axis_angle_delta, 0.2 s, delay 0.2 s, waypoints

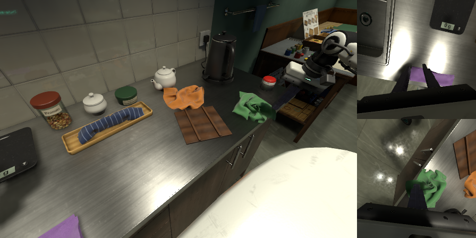R 277 -680 970, 27 2 -96, 85 46 25, 0. L 456 294 1054, -1 0 -100, 34 -94 0, 42. Base. Head -40 42. Camera 134 -54 1360, 57 -48 -67, -64 -77 0

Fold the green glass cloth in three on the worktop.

right position: -2.1 -0.7 0.0; rotation: 0.23 -0.78 -0.58 16.6; gripper: 0.4
left position: -0.1 0.0 0.0
base: 0.0 0.0 0.0
